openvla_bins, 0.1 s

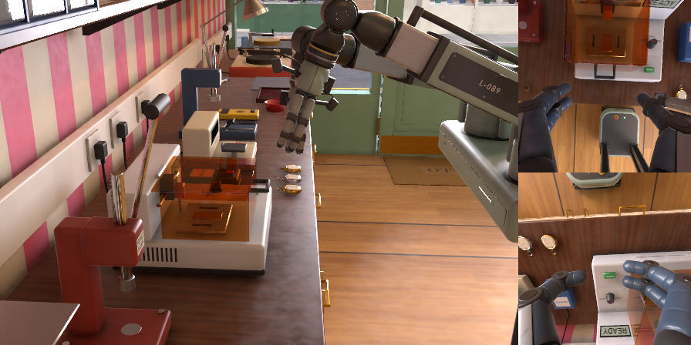R 79 -53 1314, -11 93 35, -6 35 -94, 46, tips 0 -32 130, 12 31 130, -12 31 131. L 58 -77 1124, -36 87 35, 7 -34 94, 95, tips 0 57 146, 12 -56 147, -12 -55 146. Camera 582, 0 -94 -35

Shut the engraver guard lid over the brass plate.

done
